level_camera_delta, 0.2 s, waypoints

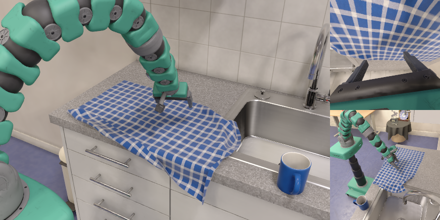R 32 625 1088, 17 82 55, -98 7 20, 100. Camera 713, 0 51 86, 100 1 0

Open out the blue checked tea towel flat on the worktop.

R491501554499504503500
